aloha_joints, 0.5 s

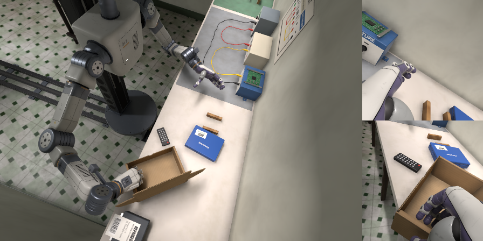R joints 12 68 9 77 105 -102 -55, 415 -517 872, -22 16 -96, 57 82 0, 26, tips 15 26 124, 21 67 126, 4 67 125, -12 67 122, -28 70 109. L joints 18 22 -27 125 9 -56 103, 566 52 930, 46 -84 -29, -87 -49 4, 96, tips 15 34 110, 21 -126 111, 4 -124 113, -13 -124 110, -29 -116 93. Torso joints 595. Base. Camera 601 -575 1720, -10 43 -90, 90 42 10
[0.317, 0.390, -0.473, 2.187, 0.165, -0.977, 1.797, 1.00, 0.015, 0.034, 0.110, 0.021, -0.126, 0.111, 0.004, -0.124, 0.113, -0.013, -0.124, 0.110, -0.029, -0.116, 0.093, 0.217, 1.195, 0.149, 1.352, 1.828, -1.779, -0.966, 0.27, 0.015, 0.026, 0.124, 0.021, 0.067, 0.126, 0.004, 0.067, 0.125, -0.012, 0.067, 0.122, -0.028, 0.070, 0.109, 0.595, 0.000, 0.000, 0.000]

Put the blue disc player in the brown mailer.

[0.314, 0.391, -0.473, 2.186, 0.164, -0.974, 1.797, 1.00, 0.015, 0.037, 0.106, 0.021, -0.130, 0.107, 0.004, -0.131, 0.109, -0.013, -0.130, 0.105, -0.031, -0.126, 0.084, 0.222, 1.220, 0.134, 1.356, 1.856, -1.772, -0.959, 0.29, 0.015, 0.026, 0.124, 0.021, 0.068, 0.126, 0.004, 0.068, 0.125, -0.012, 0.069, 0.122, -0.028, 0.072, 0.109, 0.596, 0.000, 0.000, 0.000]
